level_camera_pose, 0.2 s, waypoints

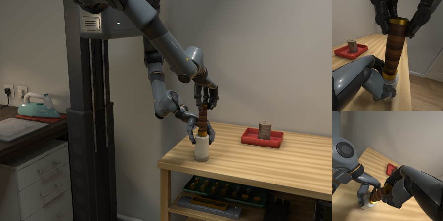R 145 376 1377, -1 100 0, 65 1 76, 21, tips 16 29 123, 25 66 125, 6 66 125, -14 60 121. L 143 519 1380, 10 74 -66, -99 0 -15, 48, tips 17 -16 123, 26 -79 125, 6 -81 125, -15 -74 121. Base. Camera 601, 0 28 96, 100 0 0
R536594594499600500565501576021t500500500i500500500m500500500r500500500 L536630595510574434401500485048t500500500i500500500m500500500r500500500 B500500500

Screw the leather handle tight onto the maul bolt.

R536594595499600501592501540006t505526490i499484495m500492497 L536630595510574434401500485033t503471493i501517497m500512497r497501499
